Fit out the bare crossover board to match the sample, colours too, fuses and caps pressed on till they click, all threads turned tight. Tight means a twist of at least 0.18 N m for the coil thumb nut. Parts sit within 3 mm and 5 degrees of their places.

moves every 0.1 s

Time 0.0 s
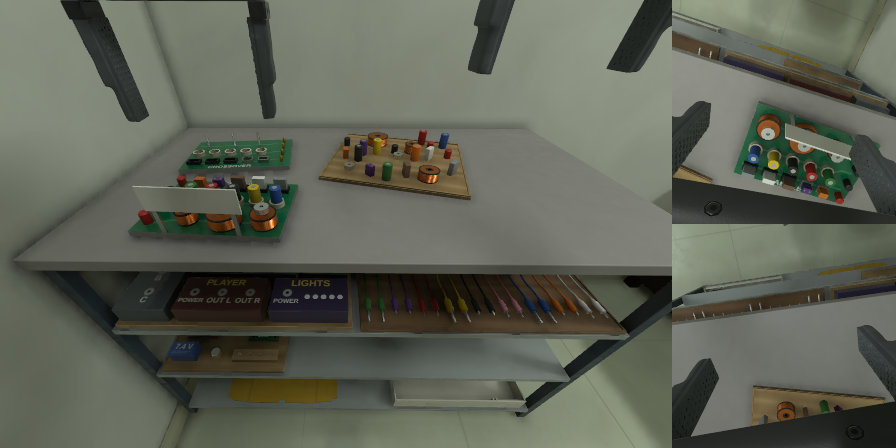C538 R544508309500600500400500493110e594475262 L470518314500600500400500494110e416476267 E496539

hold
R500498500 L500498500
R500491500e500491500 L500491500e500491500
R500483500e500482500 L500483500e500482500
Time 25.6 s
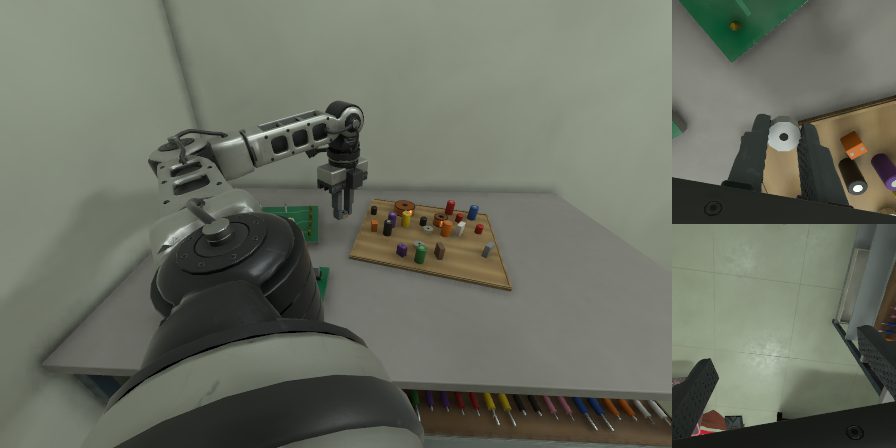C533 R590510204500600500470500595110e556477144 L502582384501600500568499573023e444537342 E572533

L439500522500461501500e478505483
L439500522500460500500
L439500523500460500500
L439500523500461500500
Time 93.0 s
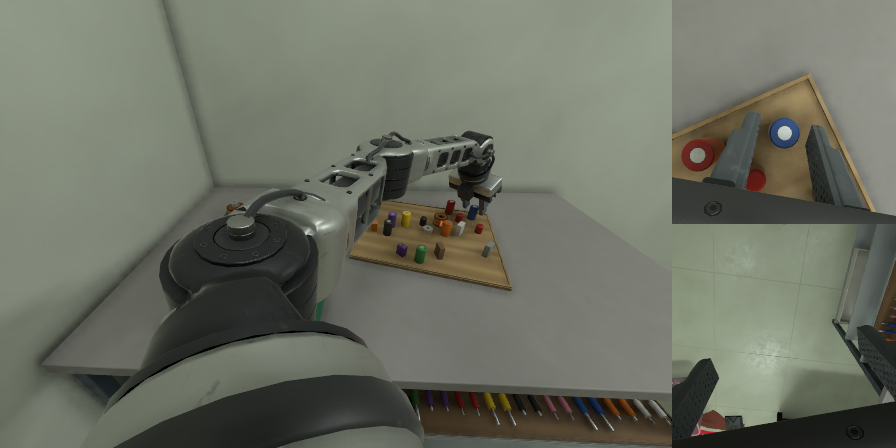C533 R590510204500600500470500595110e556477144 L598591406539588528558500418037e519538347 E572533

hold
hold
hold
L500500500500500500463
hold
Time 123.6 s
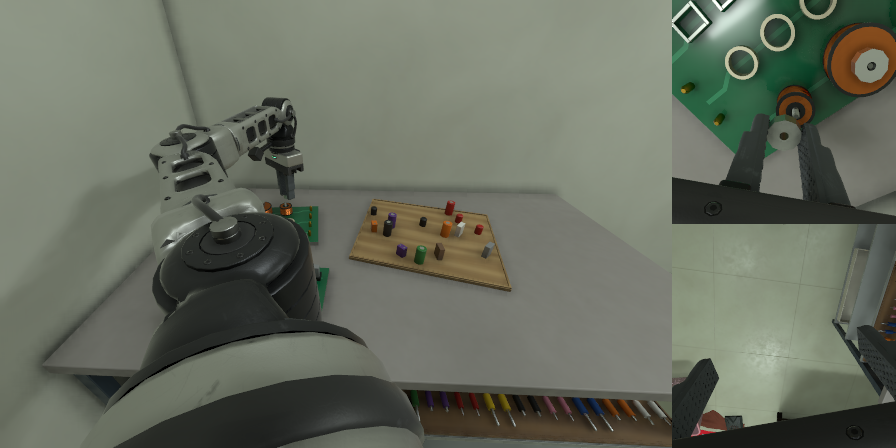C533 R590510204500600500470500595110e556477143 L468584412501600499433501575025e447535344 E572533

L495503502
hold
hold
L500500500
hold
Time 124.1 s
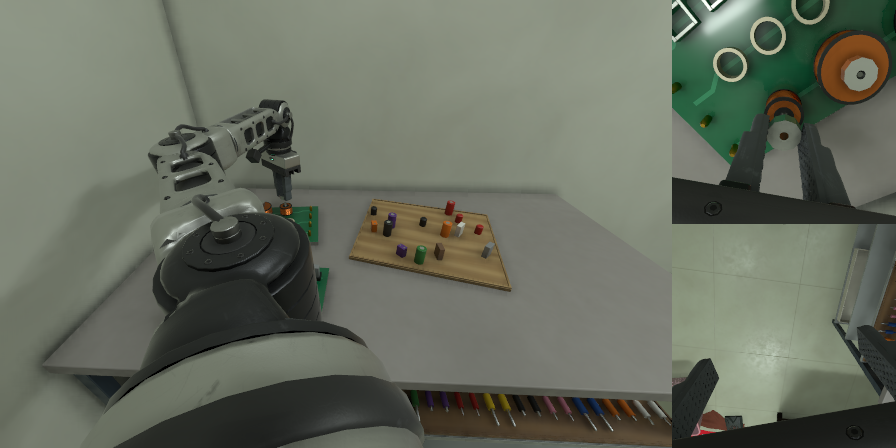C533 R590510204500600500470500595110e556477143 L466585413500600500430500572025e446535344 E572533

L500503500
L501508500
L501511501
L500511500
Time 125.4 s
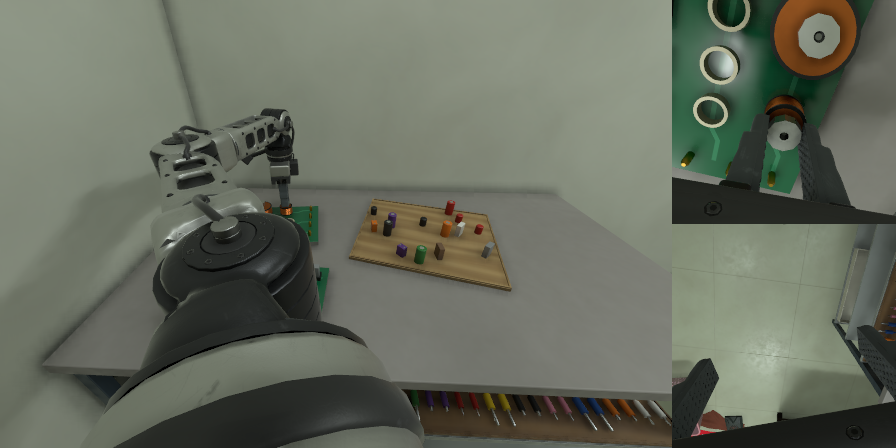C533 R590510204500600500470500595110e556477144 L466590413500600500499500600025e446535344 E572533

L500501500500557500500
L500501500500557500500
L500501500500557500500e500500499
L500501500500557501500
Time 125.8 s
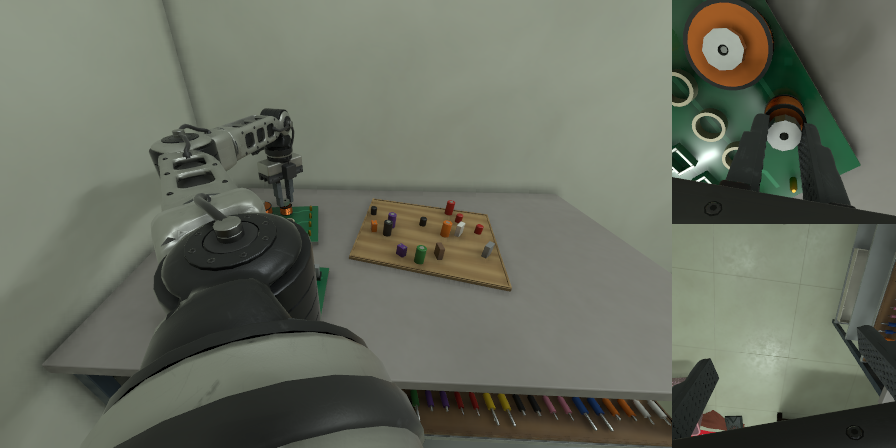C533 R590510204500600500470500595110e556477144 L466590413500600500575500566025e446535344 E572533

L500501500500556501500e500502499
L500501500500556500500
L500501500500557500500
L500501500500557500500
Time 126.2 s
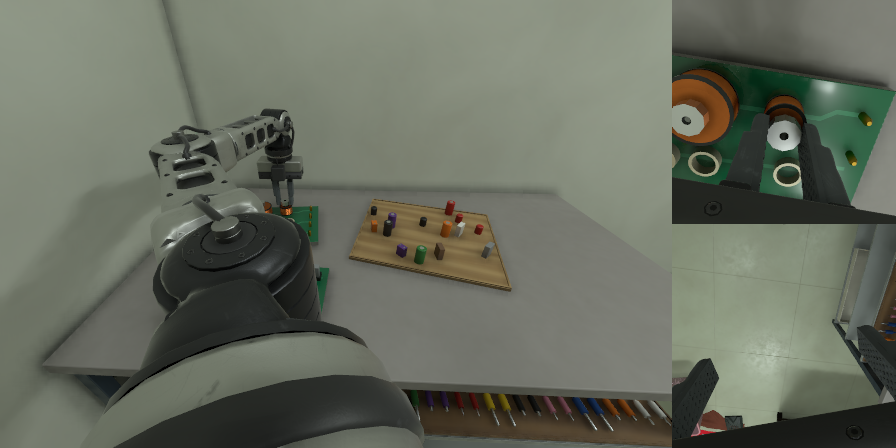C533 R590510204500600500470500595110e556477144 L466590413500600500599500487025e446535344 E572533

L500500500500557500500e501502501
L501500500500557501500
L501500500500556500500
L501500500500556500500
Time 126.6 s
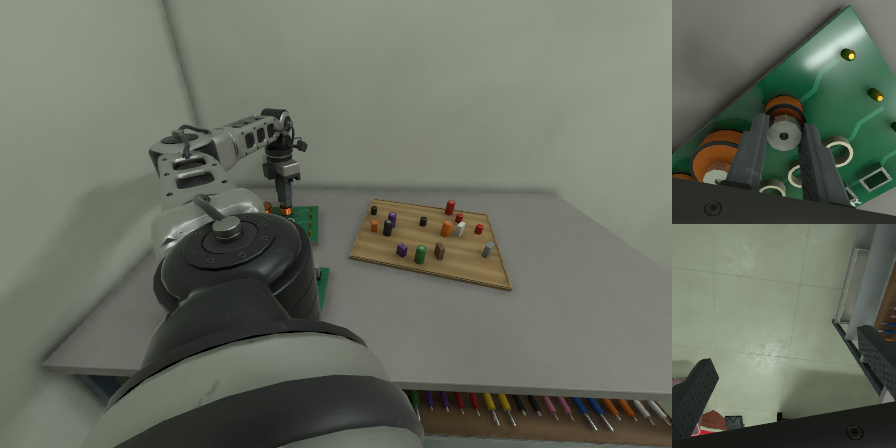C533 R590510204500600500470500595110e556477143 L466590413500600500555500417025e446535344 E572533

L501500500500557500500e501501500
L501500500500557500500
L501500500500557500500
L501500500500557500500e501501500
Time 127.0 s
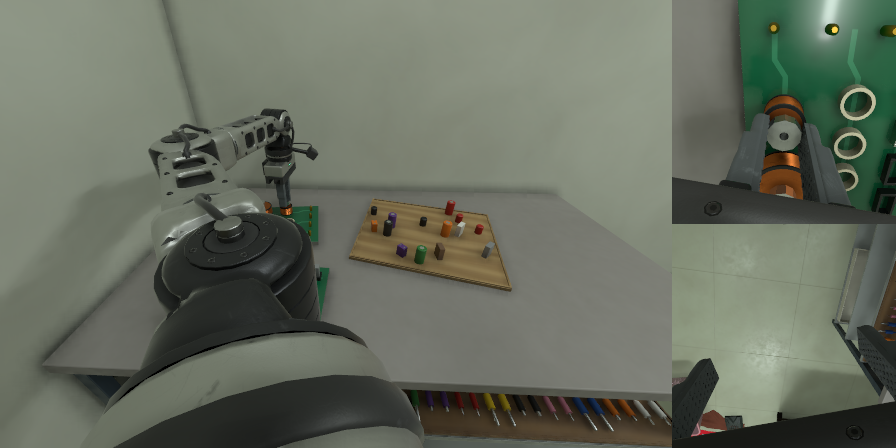C533 R590510204500600500470500595110e556477143 L466590413500600500484500401025e446535344 E572533

L501500500500557500500
L501500500500556500500
L501500500500556500500e501501500
L501500500500557500500
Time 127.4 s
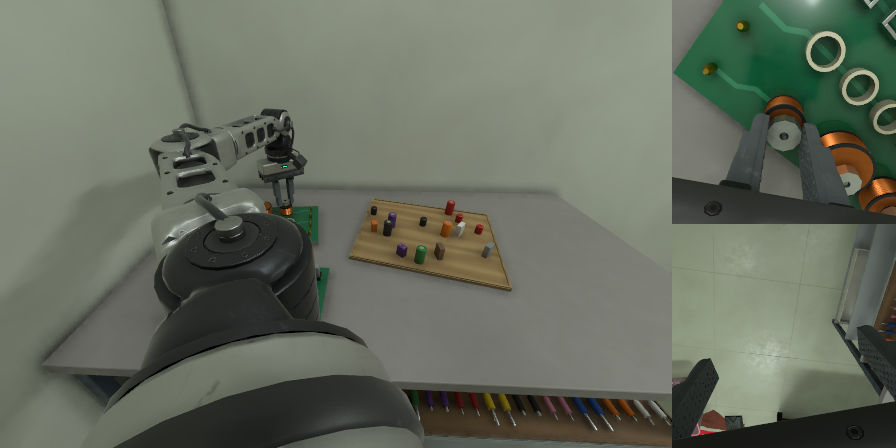C533 R590510204500600500470500595110e556477144 L466590413500600500410500456025e446535344 E572533

L501499500500553500510
L500499500500533501500
L499500500500508501500
L500500500500477500500
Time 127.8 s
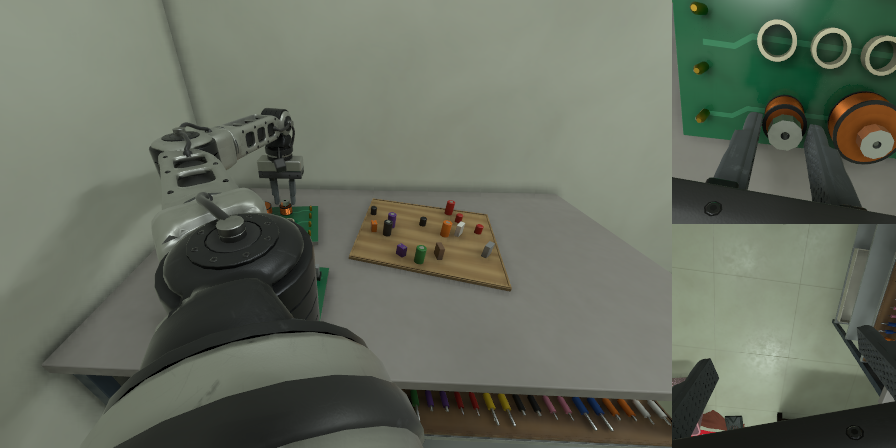C533 R590510204500600500470500595110e556477144 L466589413500600500400500505035e446534344 E572533

Re501500500 L500500500500453500500e500503500
L500500500500443500500
L500501500500441500500
L499500500500441500500e500501499
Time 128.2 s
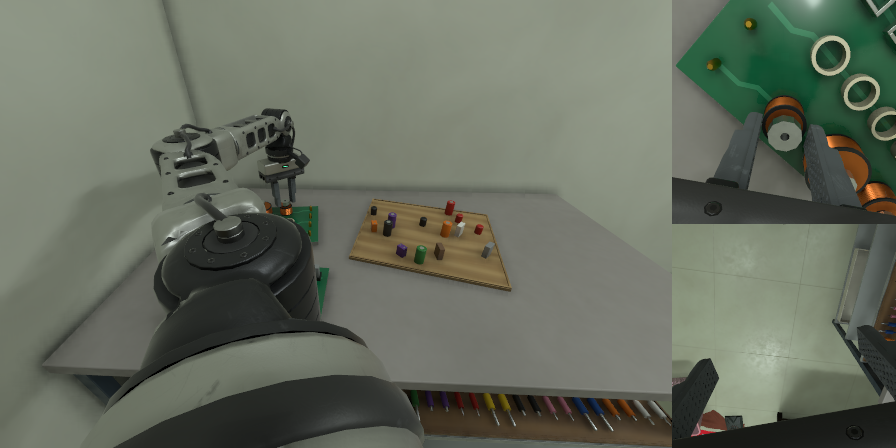C533 R590510204500600500470500595110e556477143 L466590413500600500426500432035e447535344 E572533

L500500500500441500500
L500500500500441500500
L500500500501441500500e499502498
L500500500501441500500
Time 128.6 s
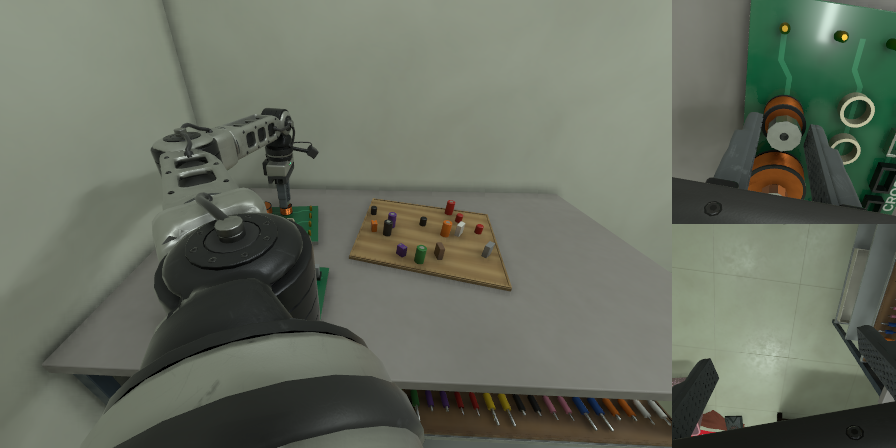C533 R590510204500600500470500595110e556477143 L466590413500600500506500400035e446535344 E572533

L500500500500441500500
L500500500500441500500
L500500500501441500500e499503498
L500500500500441500500
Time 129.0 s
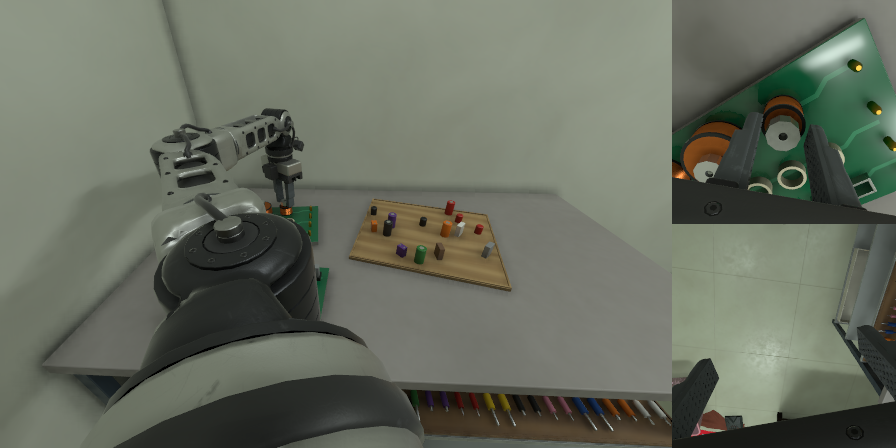C533 R590510204500600500470500595110e556477143 L466590413500600500581500442035e446536344 E572533

L500500500500441499500
L500500500500441500500
L500500500500441500500e500501499
L501500500500441500500
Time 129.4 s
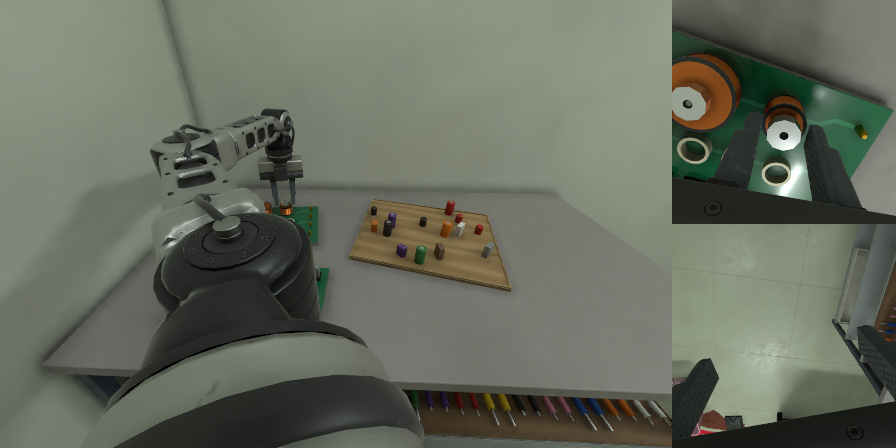C533 R590510204500600500470500595110e556477143 L466590413500600500596500527035e446535344 E572533

L500500500500441500500
L500500500500441500500e500501499
L500500500500441500500
L500500500500441500500e500503499
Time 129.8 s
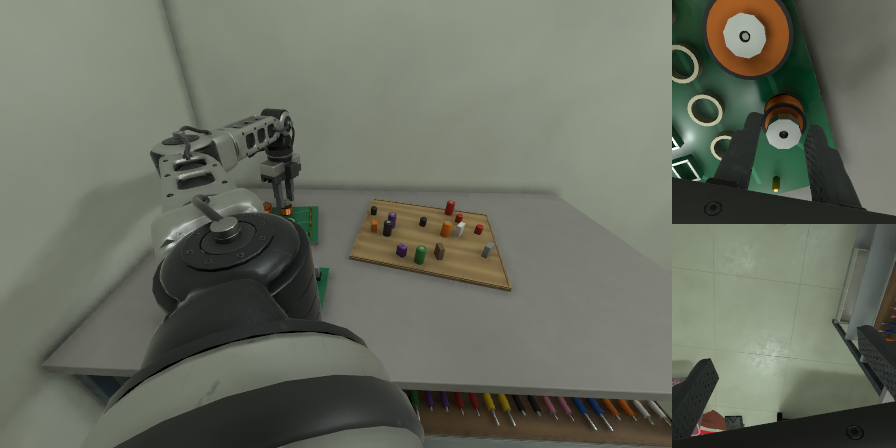C533 R590510204500600500470500595110e556477143 L466590413500600500540500592035e446536344 E572533

L500500500500441500500
L500500500500441500500
L500500500500446500465
L500500500500466500500
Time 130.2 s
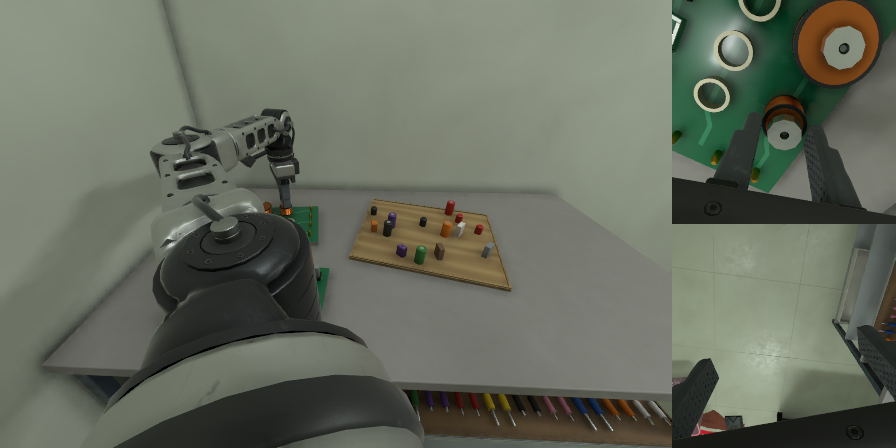C533 R590510204500600500470500595110e556477143 L466590413500600500465500594035e446535344 E572533

hold
L500500500500498500500
hold
hold
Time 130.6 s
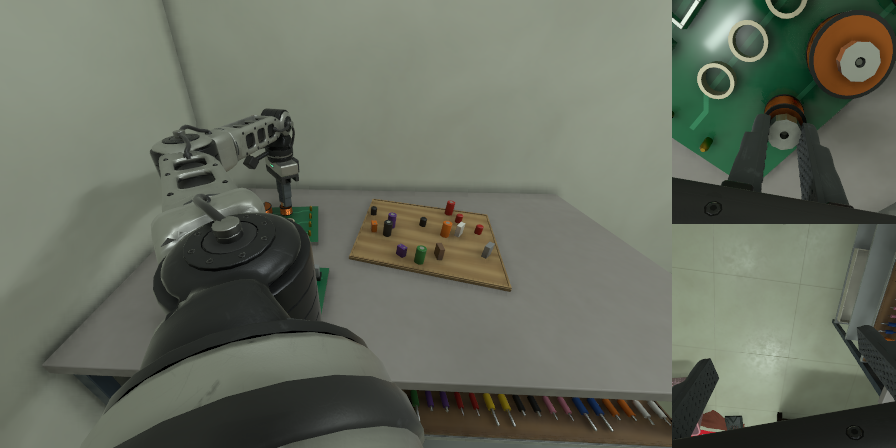C533 R590510204500600500470500595110e556477143 L466590413500600500447500585023e446535344 E572533

L500500500500525500500e500504499
L500500500500550500500
L500500500500558500500
L500500500500558500500
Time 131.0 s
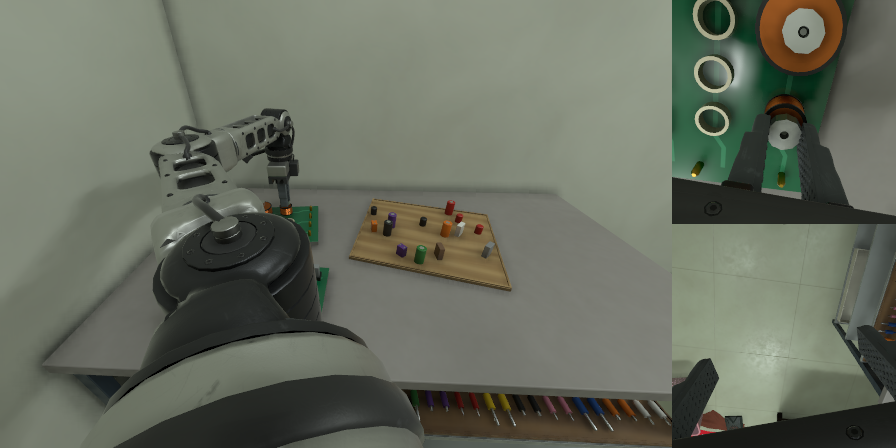C533 R590510204500600500470500595110e556477143 L466590413500600500513500599023e446536344 E572533

L500500500500559500500e500501499
L500500500500559500500
L500500500500559500500
L500500500500559500500e501501500
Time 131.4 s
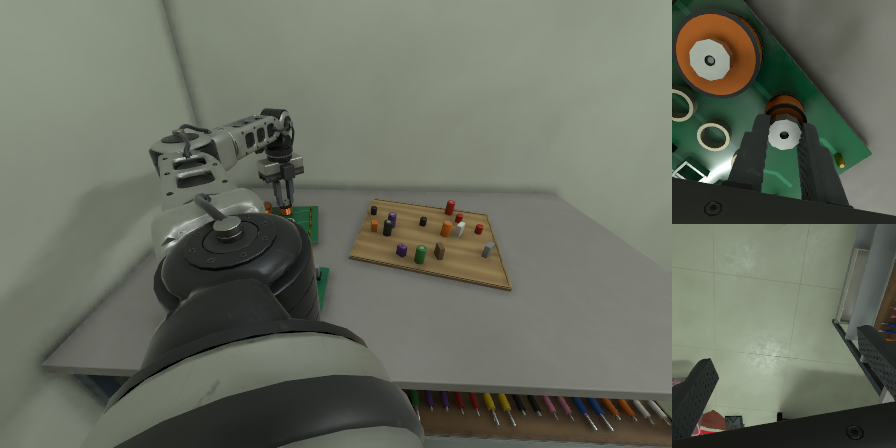C533 R590510204500600500470500595110e556477144 L466590413500600500579500562023e446535344 E572533

L500500501500559500500
L500500501500559500500
L500500501500559500500e501500500
L500500501500559500500
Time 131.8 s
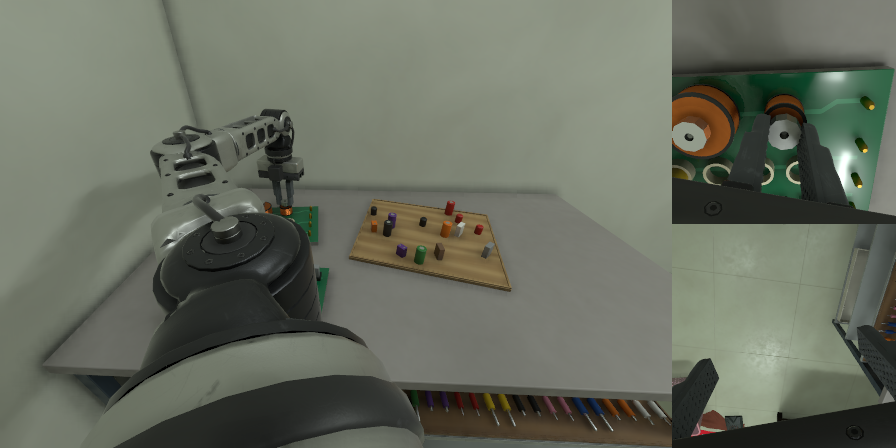C533 R590510204500600500470500595110e556477143 L466590413500600499594500467023e446535344 E572533

L501500501500560500500
L501500501501560500500e500501500
L501500501500559500500
L501500500500559500500
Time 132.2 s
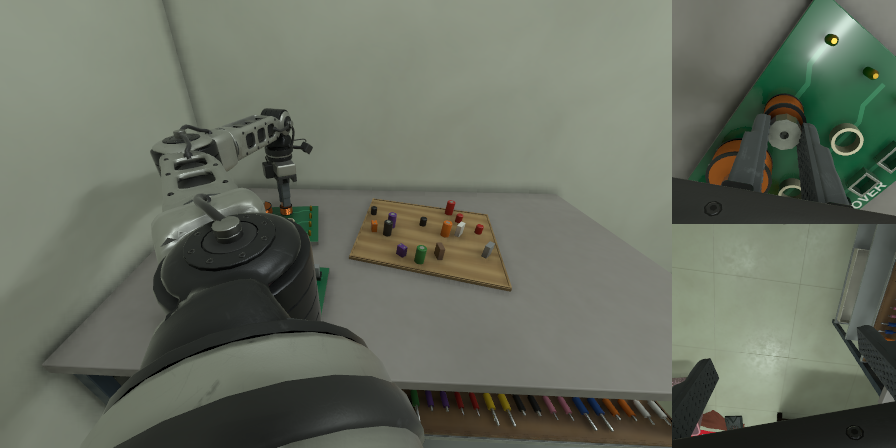C533 R590510204500600500470500595110e556477143 L466590413500600500534500406023e447535344 E572533

L501500500500559500500e500501499
L501501500500559500500
L501501500500559500500
L501501500500559500500
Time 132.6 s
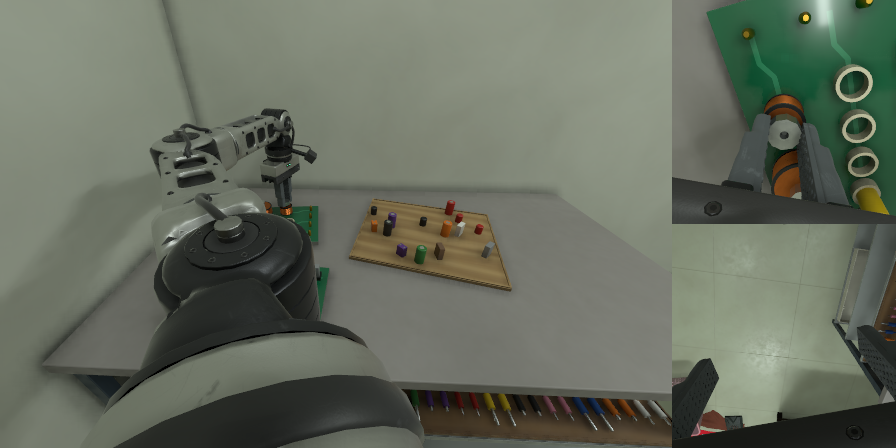C533 R590510204500600500470500595110e556477144 L466590413500600500448500414023e446535344 E572533

L501501500500559500500e501502500
L501501500500559500500
L501501499500559500500
L501501499499556500511
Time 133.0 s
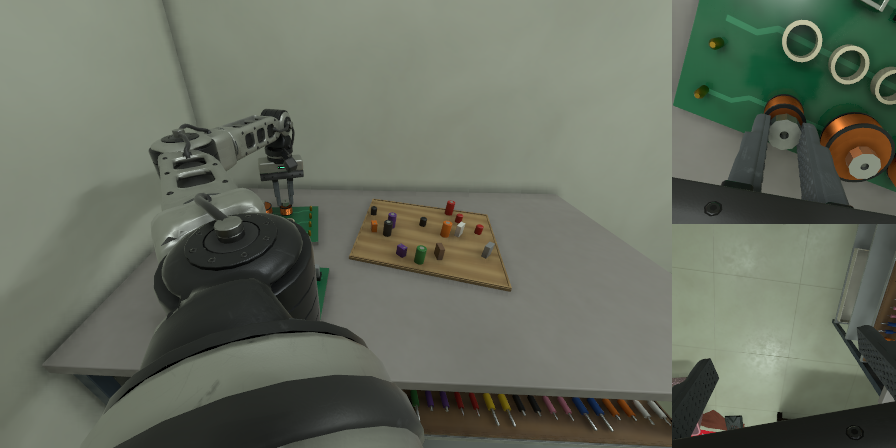C533 R590510204500600500470500595110e556477143 L466590413500600500401500486025e446535344 E572533

L501501499499535500500
L500500500500512500500
hold
L499500500500496500500e501504500
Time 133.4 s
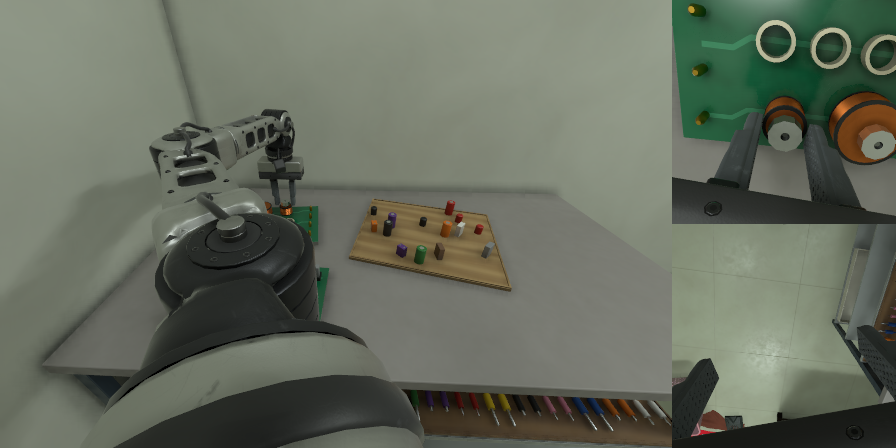C533 R590510204500600500470500595110e556477143 L466590413500600500400500506034e446534344 E572533

L500500500500475500500e500504500
L500500500500453500500
L500500500500444500500
L500500500500442500500e500500499
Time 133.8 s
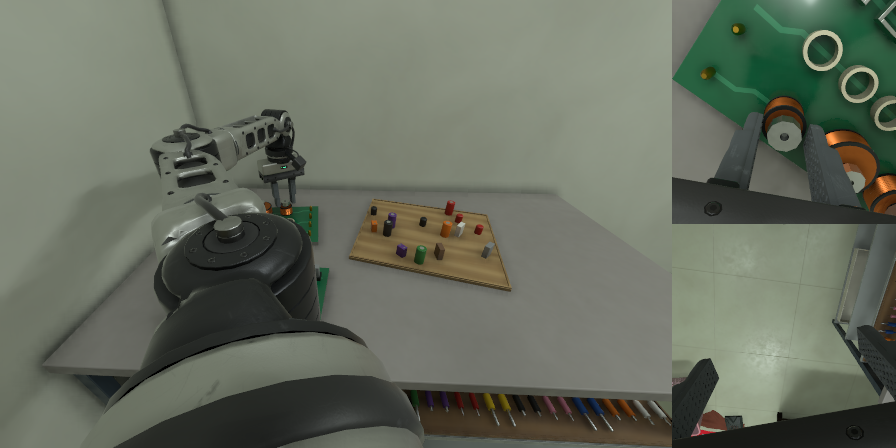C533 R590510204500600500470500595110e556477143 L466590413500600500413500451034e446535344 E572533

L500500500500442500500
L500500500500442500500
L500500500500441500500e501502500
L500500500500441500500
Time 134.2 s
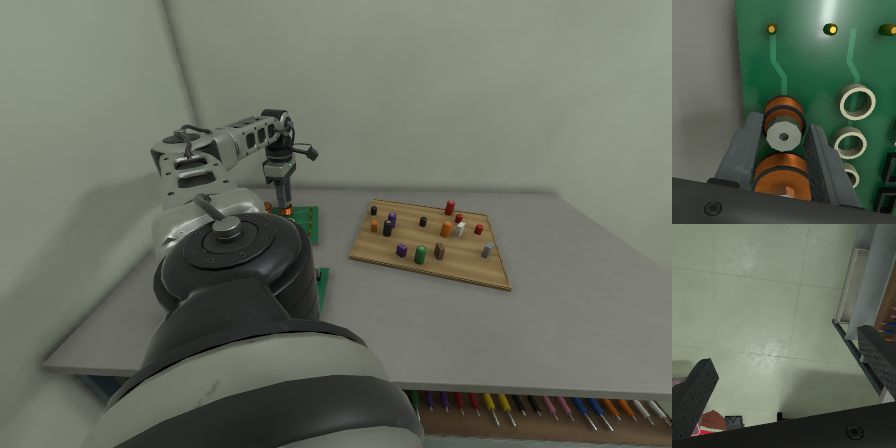C533 R590510204500600500470500595110e556477143 L466590413500600500494500400034e446535344 E572533

L500500500500442500500
L500500500500442500500e500501499
L500500500501441500500
L500500500501441500500
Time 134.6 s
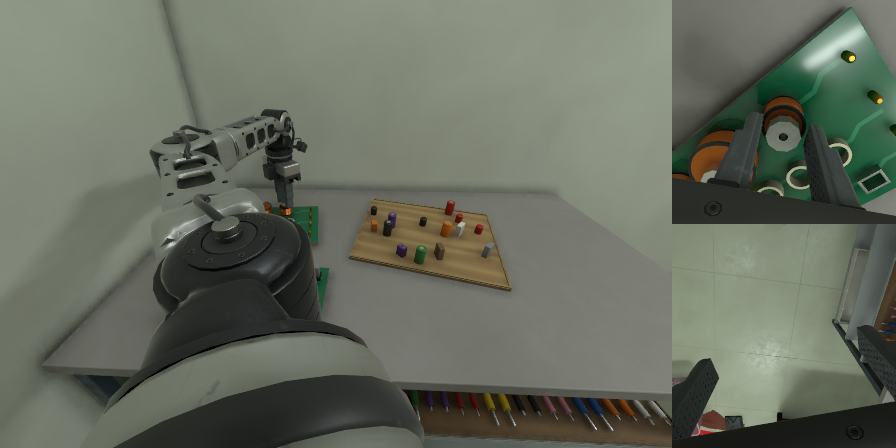C533 R590510204500600500470500595110e556477143 L466590413500600500573500432034e446535344 E572533

L500500500500442500500e500500499
L500500500500442500500
L500500500500442500500e501501501
L500500500500442500500
